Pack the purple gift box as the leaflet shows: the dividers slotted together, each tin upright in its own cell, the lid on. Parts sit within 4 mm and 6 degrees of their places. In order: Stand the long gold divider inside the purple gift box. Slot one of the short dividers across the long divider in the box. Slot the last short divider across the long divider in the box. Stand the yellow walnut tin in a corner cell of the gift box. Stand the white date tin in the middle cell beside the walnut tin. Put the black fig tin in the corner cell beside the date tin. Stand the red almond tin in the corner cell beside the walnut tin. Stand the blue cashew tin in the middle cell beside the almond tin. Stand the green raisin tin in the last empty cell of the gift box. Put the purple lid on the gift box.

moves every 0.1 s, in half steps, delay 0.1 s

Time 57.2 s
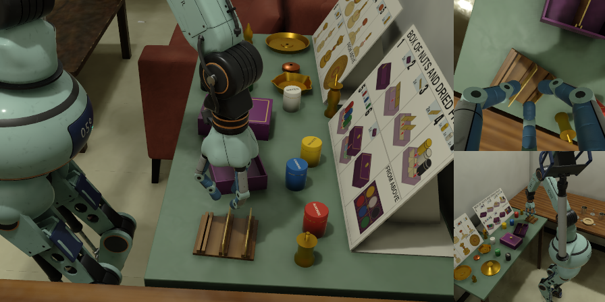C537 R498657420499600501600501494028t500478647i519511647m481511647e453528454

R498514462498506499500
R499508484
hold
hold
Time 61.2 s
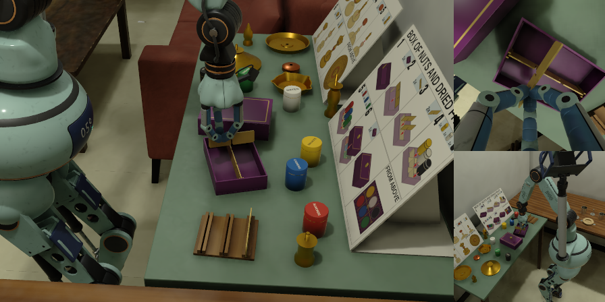C537 R493659473500600500520500402000t500492646i506504646m495504646e453519481

R502508496499500506500
R501516498
R500520500
R500520500
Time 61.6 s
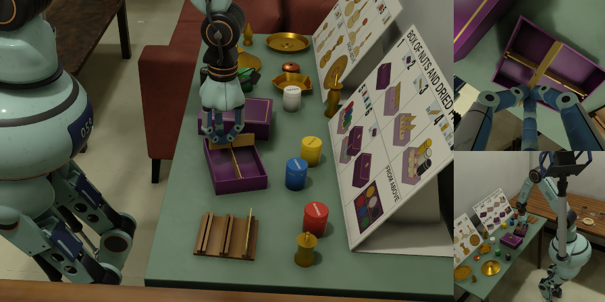C537 R493661472497600500520501402000t500492646i506504646m495504646e455520480

R501522498
R500522500
R500522500
R500522500
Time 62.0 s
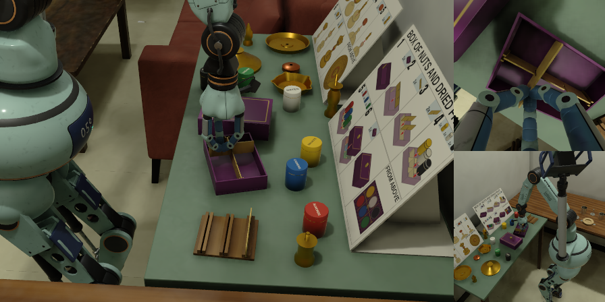C537 R493666472497600500520500402000t500492646i506504646m495504646e458524480

R500518500
R500510500
hold
hold
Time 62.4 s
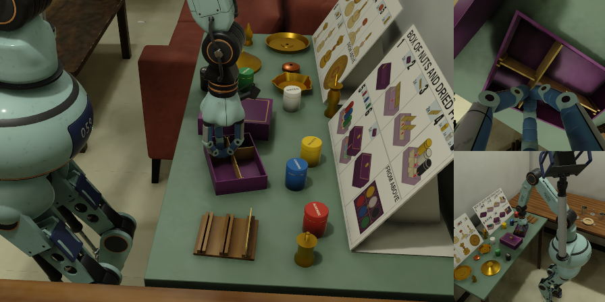C537 R493669472497600500520500402000t500492646i506504646m495504646e461526479

hold
R501500498t500511494i487492491m513492491
Rt500501500i499500500m501500500
R499500497t500498500i502501500m498501500
Rt500496500i503502500m497502500
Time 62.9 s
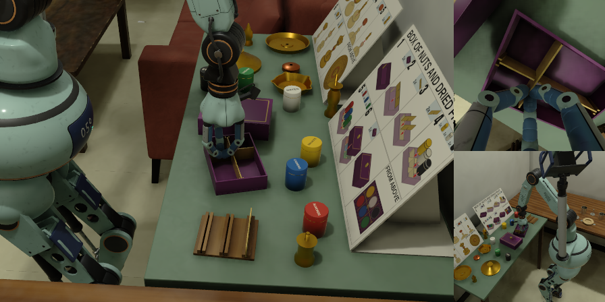C537 R493669472497600500520500402001t500490647i507505647m494505647e461526479

R500500500t500494499i505502499m494503499
Rt500494499m494502500
Rt500498500i505502501
Ri505502501
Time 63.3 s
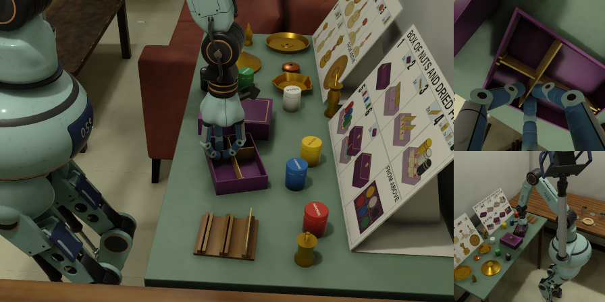C537 R493669472497600500520500402011t500484646i510506645m490507646e461526479

R500496500m497501501
R500482500i506502501m496501501
R502466496500498500500i505502502
R504452482500486500500i500500501m499500500
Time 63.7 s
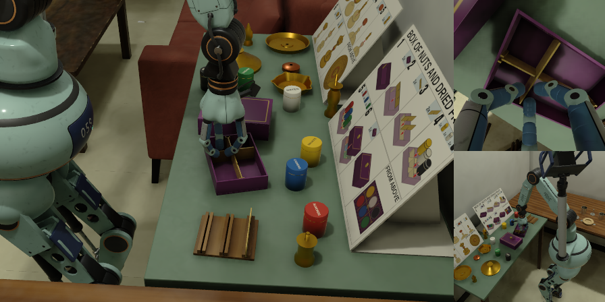C537 R493666472498600500520500402015t500485647i515508646m487508646e460525479

R506448463500472500500t500493500i504503500m494503500
R514460433500458500500m495503500
R520478410500450500500
R521492399500446500500
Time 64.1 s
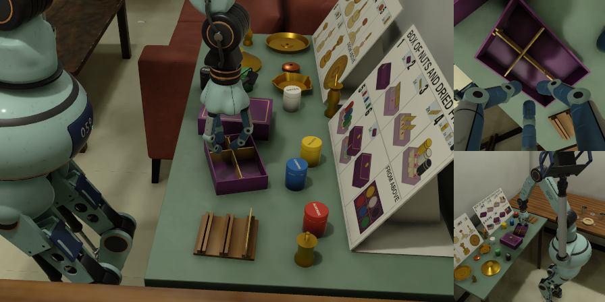C537 R495657461498600500543500410025t500479647i518510647m482510646e453519476

R522498393500442500500
R524500394500442500500
R523502396500442500500
R523502396499442497500
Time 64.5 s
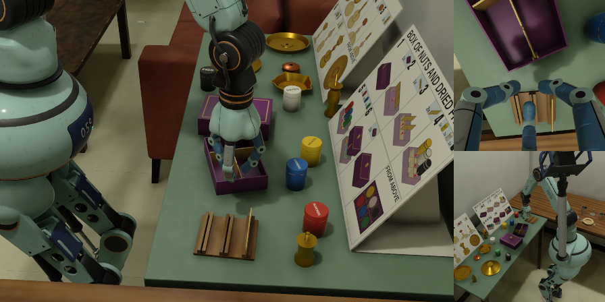C537 R501656438499600500577501436028t500478647i519511647m481511647e454524465

R523500396499442497500
R521504399500444500500
R519512414500450500500
R514516438498464499500
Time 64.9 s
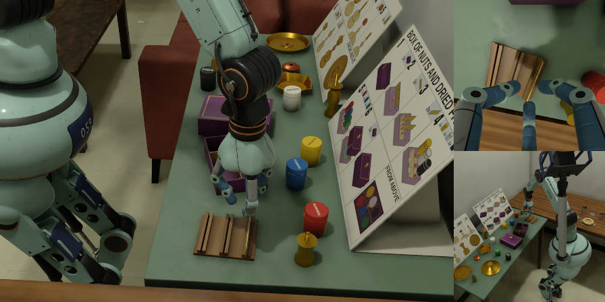C537 R505657416499600501597501474028t500478647i519511647m481511647e456531454

R509514462498480499500
R504508482498490499500
hold
hold
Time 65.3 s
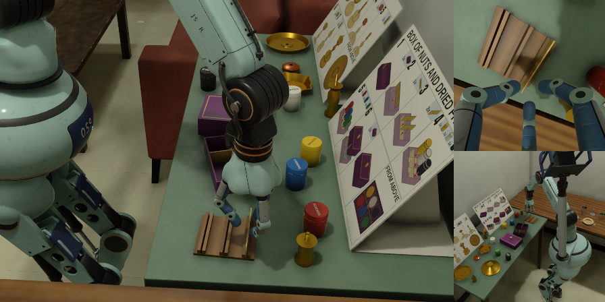C537 R507660409500600500599500488028t500478647i519511647m481511647e457537448

hold
R501510503t500505500i496497500m504498500
R503522504
R504530502t500505500i496497500m504498500
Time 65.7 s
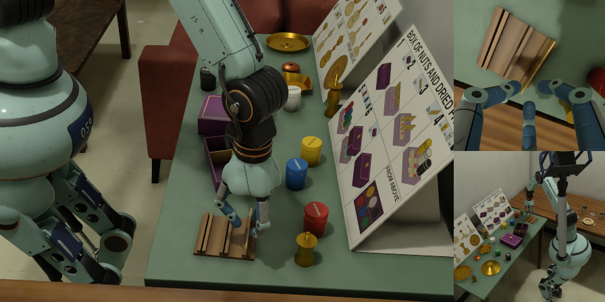C537 R507661409500600500599500488024t500480647i518510647m483510647e458537448

R502532501t500503499i495498498m505497498
R498528499t500510495i487493493m513493493
R498522499t500505500i496498500m504498500
R500512500t500502501
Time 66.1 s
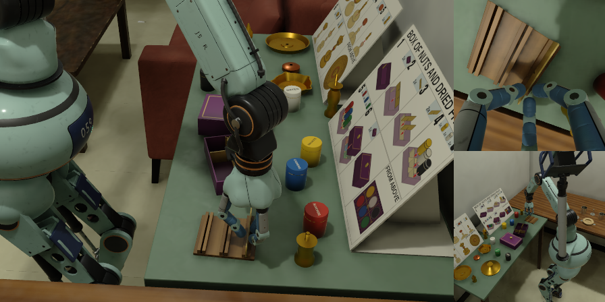C537 R507668409500600500599500488005t500488644i509505643m491505643e460541447

Rt500494503i502501504m498501504
R500500500i503502501m502499501
Rm504497500
Rt500499500m504497500
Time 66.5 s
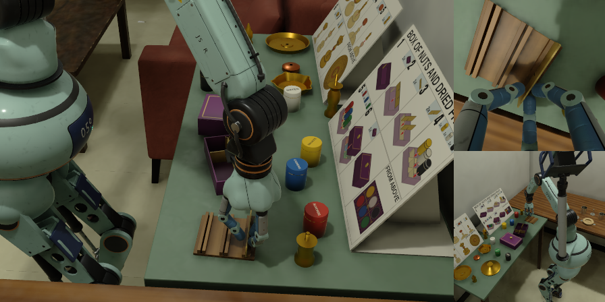C537 R507669409500600500599500488010t500484647i511506646m491506647e460542447

R500500500m504497500
Rt500505498i495497498m505497497
Rt500513494i485491492m514492490
Rt500505500i497498500m501499500
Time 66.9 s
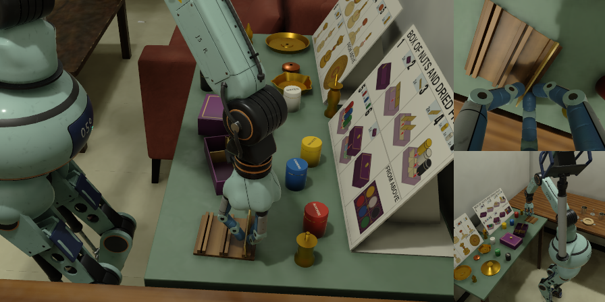C537 R507669409500600500599500488004t500486646i510506645m496502645e460542446

R500498500t500497501i499499502
R500484500i498500502m497502502
R499466502500502500500i496498500
R498448504500512500500i494497499
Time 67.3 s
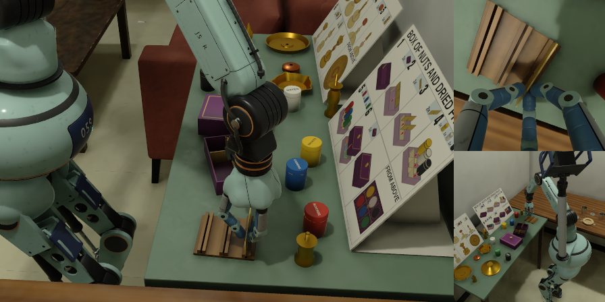C537 R507666409500600500599500488005t500485646i509505647m495503647e460541447

R497438512500526500500t500507497i491495494m509495494
R492444536500540500500t500515493i483490487m520489487
R486460562500548500500t500504501i497499500m503499500
R483478578502552501500
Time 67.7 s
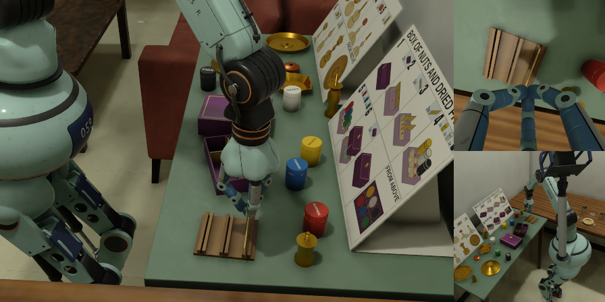C537 R506654415500600499594499465000t500490644i506501645m495501646e456532452

R480492588502556501500t500502502
R481498593500558500500t500505500
R479500592500558500500t500506500
R479504592503558499500t500504498i493497496m507497496
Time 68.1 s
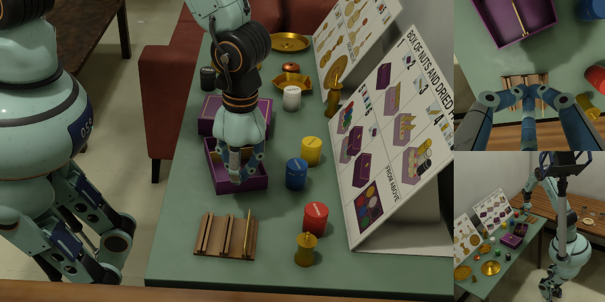C537 R502652434500600499571499430000t500491648i506503648m493503648e453524462

R480508590503556499500t500505497i492496496m508496496
R480518584502554501500i493496496m507496496
R485526575502550501500i493496496m507496496
R489528557500540500500
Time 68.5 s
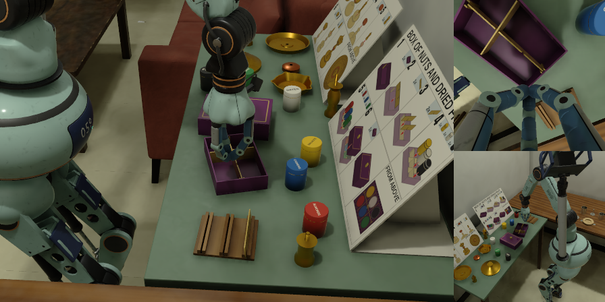C537 R497655453500600500537500407000t500492647i506503648m494503648e452520471

R492522536500526500500
R496510518
Ri494496496
R500500500
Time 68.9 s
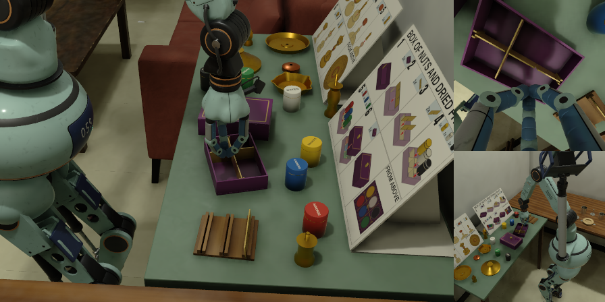C537 R496659460500600500521500402000t500492647i506503648m494503648e454521474

hold
R501498498m506497496
R500484496500498500500
R502470487500492500500
R506470463500474500500t500504498
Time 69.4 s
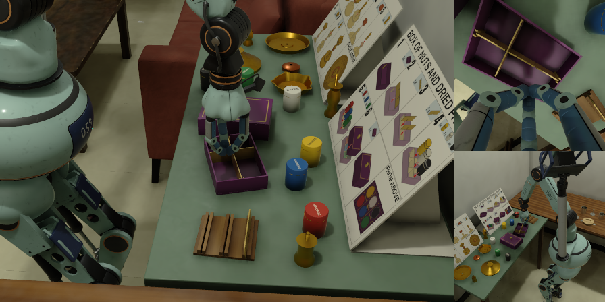C537 R496657459500600500523500403000t500492647i506503648m494503647e453520474

R515478436500456500500i495496497m506497497
R518490420502444501500t500500499i500499498m501499498
R520498412500440500500t500492499i508504499m492504499
R519500409500440500500t500487499i514507499m487508499
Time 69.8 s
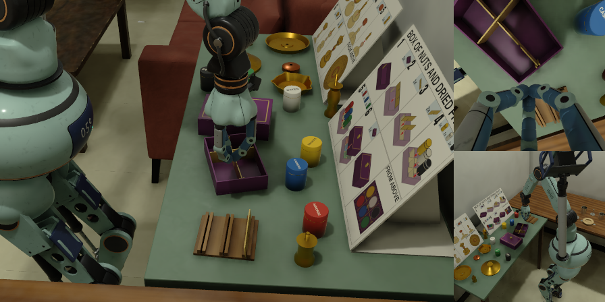C537 R499653445500600501554501416000t500491647i507503647m493503647e451520469

R518500411500440500500t500488500i513507500m487508500
R520504410498438499500
R520510410498438499500i503503500m496502500
R518520416498440499500m499501500
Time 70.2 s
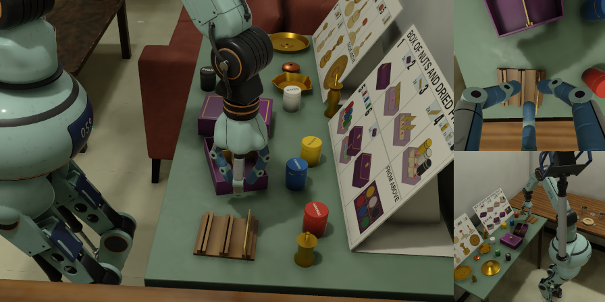C537 R503653425500600501586500449028t500478646i520510647m480511646e453526459

R516530424498444499500
R512528442498456499500m501500500
R507522461500470500500
R505512480
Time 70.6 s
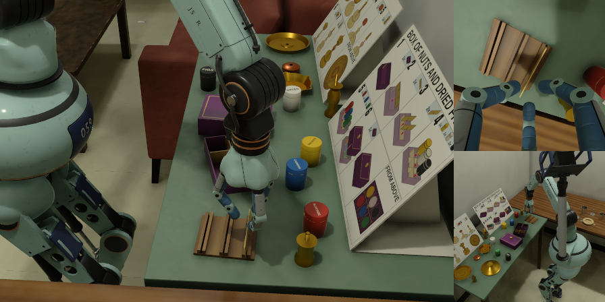C537 R506659410500600501599500484029t500478646i519511646m480511646e456535450

R502504496498496499500
hold
hold
R499510497499500502500t500505500i496498500m504498500
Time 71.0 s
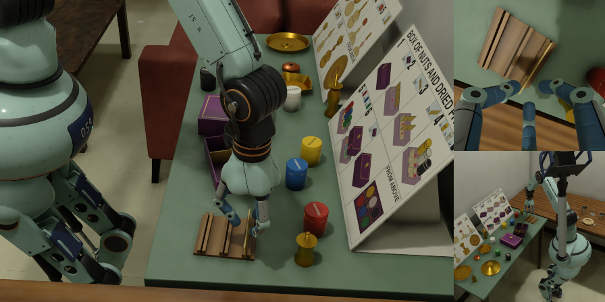C537 R507660409501600501599500488028t500478646i520511646m481511646e457537448

R498522495
R499530497497498501500t500505500m504498500
R498532499t500505500i496498500m504498500
R499528502500500500500t500505500i496498500m504498500
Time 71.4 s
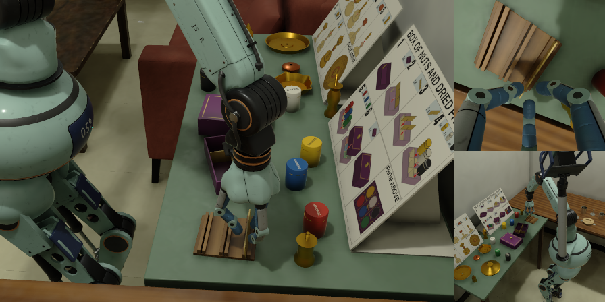C537 R506665408499600500599500489019t500483646i516509646m484509646e458539447

R500520500t500505500i496498500m504498500
R500512500t500505500i496497500m504498500
Rt500505500i496497500m504498500
R500500500t500505500i496497500m504498500
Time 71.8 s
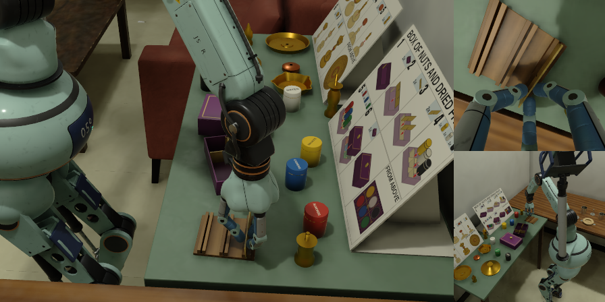C537 R506669408500600500599500489009t500489647i512507647m489507647e460542446

Rt500499500i495497500m504497500
Rt500499500i495497500m500499500
Rt500499499i494496499
Rt500507497i495497497m506496497
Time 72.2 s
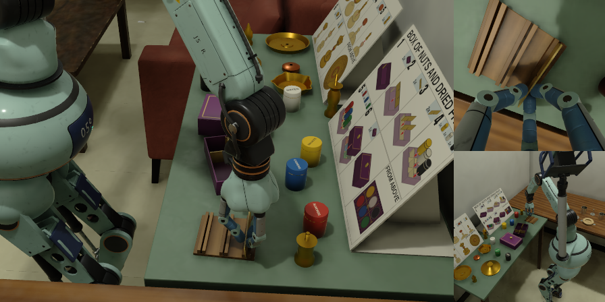C537 R506669408500600500599500489004t500489647i508505648m491505647e460542446

Rt500514493i486491489m516490490
R500498500t500521488i478486481m524486482
R500484500t500522487i476485479m524485480
R500466500500502500500t500521487m524486480
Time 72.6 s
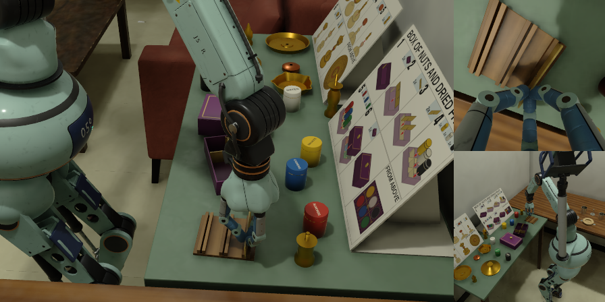C537 R506668408500600500599500489000t500492646i505504646m494504646e460542446

R498448504500514500500i477485481
R497438512500528500500
R491446538500540500500
R487460565500548500500
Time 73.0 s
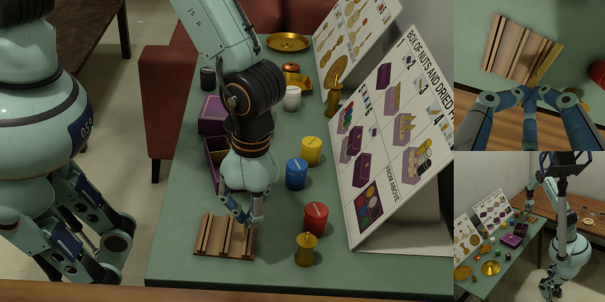C537 R506657410500600500597500475000t500492646i505504646m494504645e456535449

R486478582500554500500
R482492589500556500500
R481498593503558499500
R481500593503558499500
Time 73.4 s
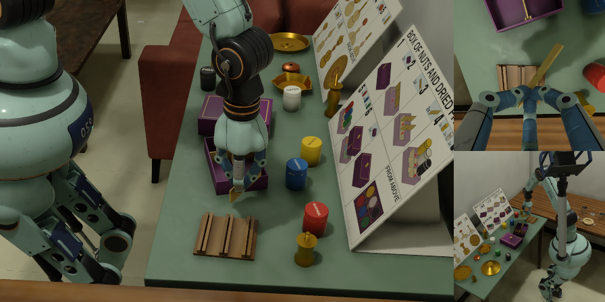C537 R502653428500600499579499438000t500492646i505504646m494504645e453526459

R482504593500558500500
R483508592500556500500
R483518587502556501500
R484526576503552499500
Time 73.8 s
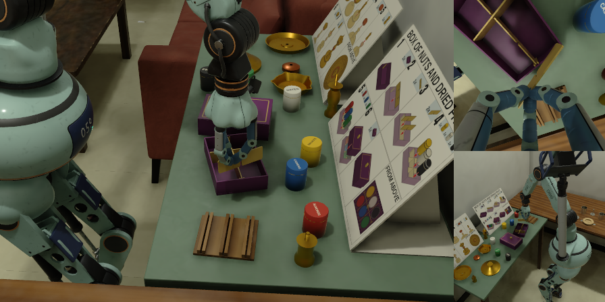C537 R498654449500600499545499411000t500492646i505504646m494504645e452520469

R489528557503540499500
R493520534500524500500
R496512518500512500500
hold
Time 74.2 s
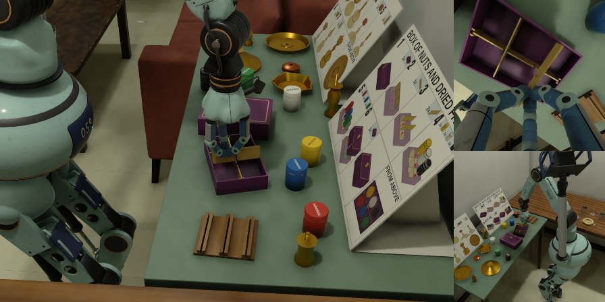C537 R496659459500600499521499402000t500492646i505504646m494504645e454521474

hold
hold
R502504501505500503500
R504508502510498502500
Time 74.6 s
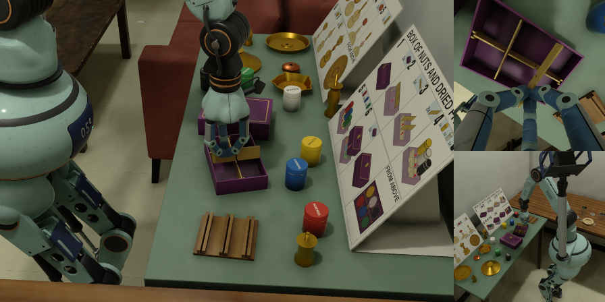C537 R496659460500600500521500402000t500492646i505504646m494504645e454521474

R503514499
R500520500
R500522500
R502522501
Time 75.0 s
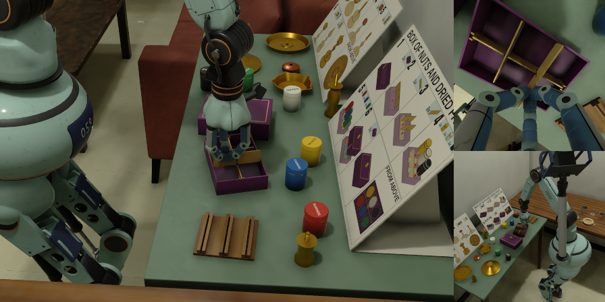C537 R496663460499600504521504402000t500492646i505504646m494504645e456523472

R500522500
R500520500
R500520500
R502518501
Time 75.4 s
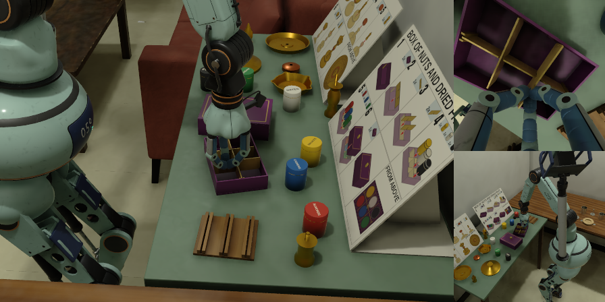C537 R496667460499600504521504402000t500492646i505504646m494504645e459526471

R502512501
hold
hold
R499500497t500515491i482489486m518489487
Rt500505497i494496496m507496496
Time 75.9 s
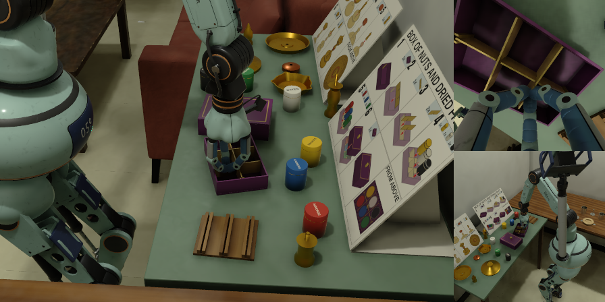C537 R496669460499600504521504402000t500492646i505504646m494504645e461528471

Rt500499500i501500500m499500500
Rt500497500i503501500m497502500
Rt500496500i504502500m496502500
Rt500495500i505502500m496502500
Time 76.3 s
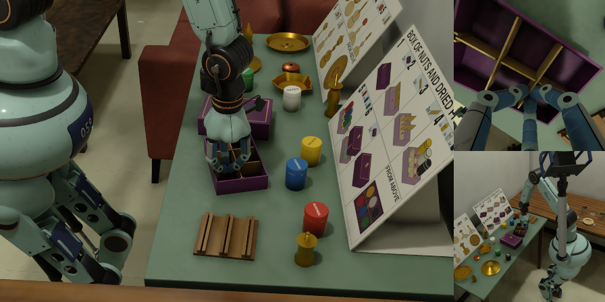C537 R496669460499600504521504402003t500489647i507505646m493505646e460528471

R501500498i506502501m496501501
Rt500498500i507502501m496501501
Ri507502502m495501501
Ri507502502m495502501
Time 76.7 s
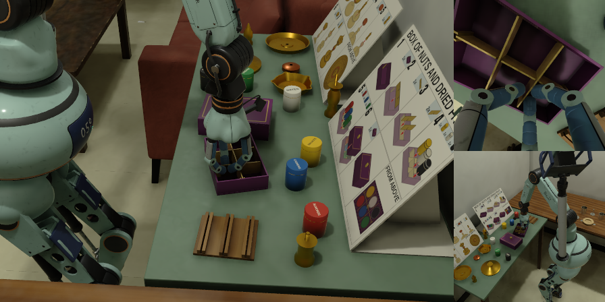C537 R496669459499600504521504402010t500485646i509506645m490507646e460528471

Ri508503503m495502502
Ri508503503m495502502
Ri509503503m495502502
Rm494502502
Ri509503503
Ri510503504m493501503
hold
Ri510503504m493501503
Ri511503504m492501503
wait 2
Ri512503504
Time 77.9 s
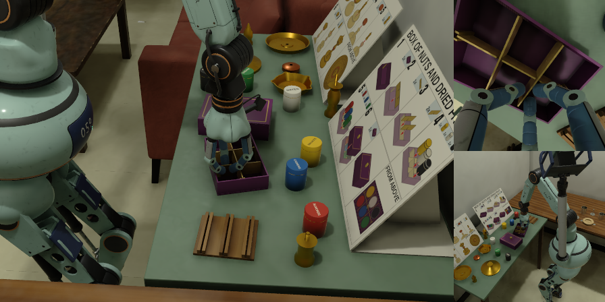C537 R496669459499600504521504402012t500485646i511507646m488507646e460528471

Rm491501502
hold
Ri512503504
R502500501i513503504
R500486500m490501503
R502470501
R510452502
R525448508t500491500i507504499m493505499
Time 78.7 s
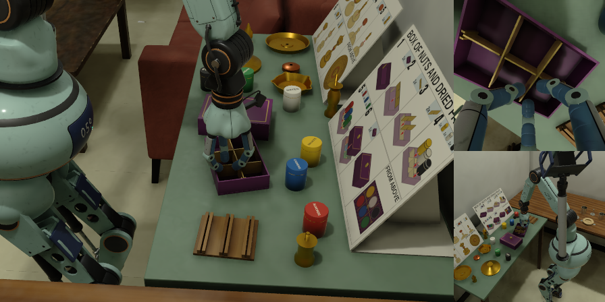C537 R496665459499600504521504402022t500485646i520509649m482508648e458525471

R552458516499496502500t500479500i510508497m488510498
R577472523499494502500t500478500i510509497m487511498
R596486530498492499500m490508499
R604496532496492498500
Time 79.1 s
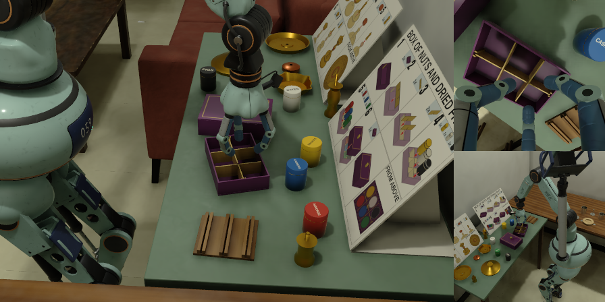C537 R507656463499600503524504403050t500467647i530516647m471516647e457524475

R606500533496492498500
R604500532498492499500
R593500528498492499500
R577502523499494497500
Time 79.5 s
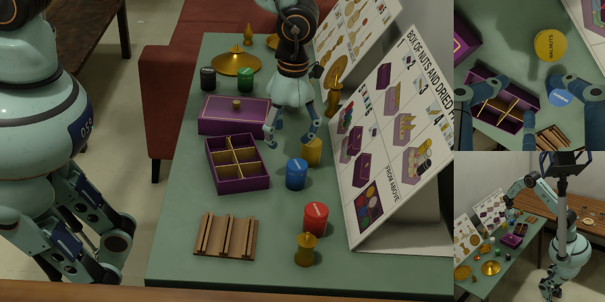C537 R530656470498600501530501405062t500461646i534519647m466520647e467534479

R554502517499496497500
R532500511
R515500505
hold
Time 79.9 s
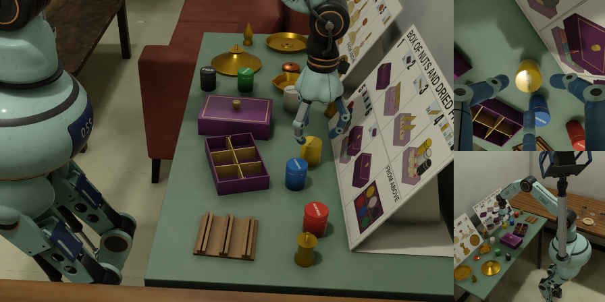C537 R542656474499600500533500406062t500461646i534519647m466520647e473542482

hold
R499510502t500502500i498499500m502499500
R498522504499498497500t500505500i496498500m505498500
R498530504i496498500
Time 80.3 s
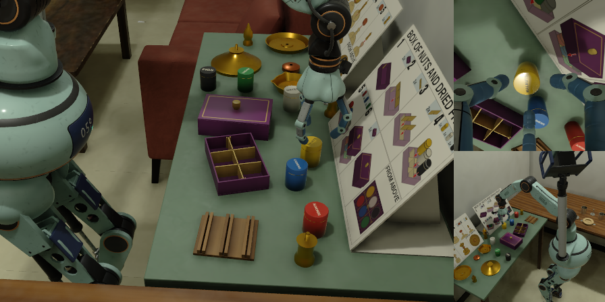C537 R543657474500600500533500406062t500462646i534519647m466520647e473542482

R499532502t500510500i491495500m509495500
R500528500t500503499i496498499m504497499
R500522500t500511497i486492495m514492495
R500514500t500504500i496498500m504497500
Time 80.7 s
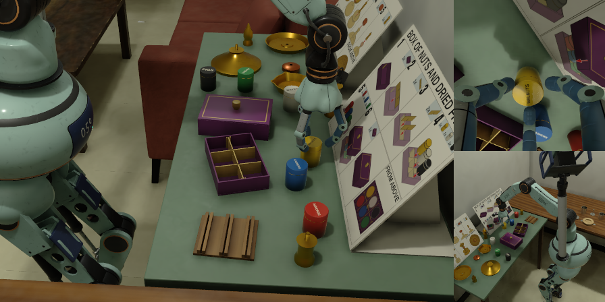C537 R543663475500600500534500406045t500470646i527515647m473516647e475546482

Rt500498501i501501501m498501501
Rt500506498i492495497m509495497
Rt500515493i480488490m521488489
Rt500522490i473484484m528484484
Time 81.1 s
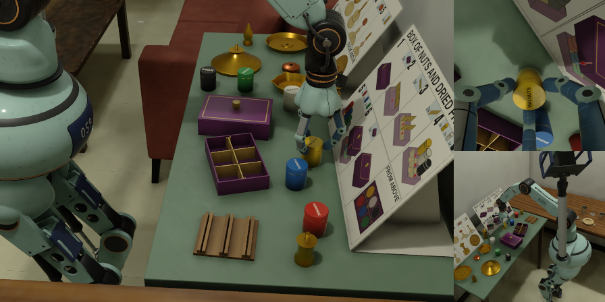C537 R543665475500600500534500406041t500471646i525514646m475514646e475547482

Ri474486485m526485485
R500496500i474486486
R500480500
R498460499
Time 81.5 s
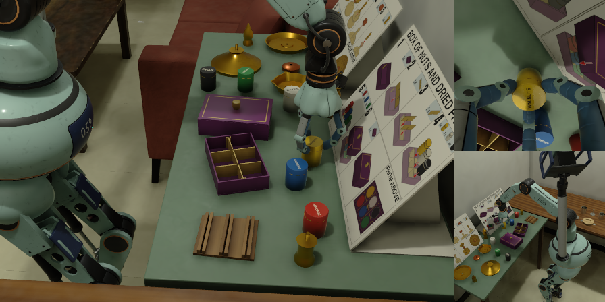C537 R543665475501600500534500406037t500473645i523513645m477513645e475547482

R496440500
R488430501500498500500
R461440508502494501500
R429456515502492501500
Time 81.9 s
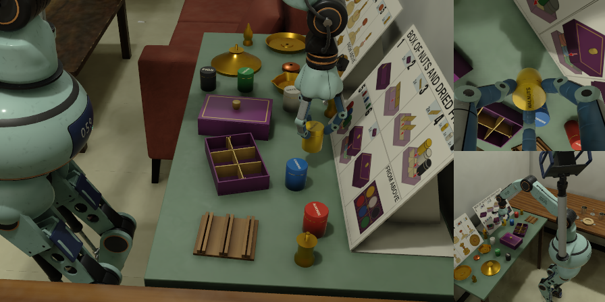C537 R542653475501600500534499406037t500473645i523513645m477513645e471539482

R399476521499492502500
R382494524499490502500
R385512523501490503500
R402524520501492503500
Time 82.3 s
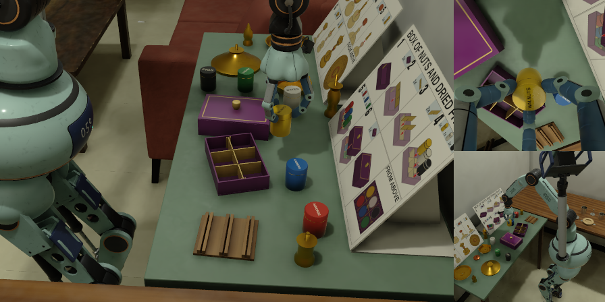C537 R522647479501600500540499409037t500473645i523513645m477513645e459523485

R429526515501494503500
R455522510
R480512504500498500500
hold
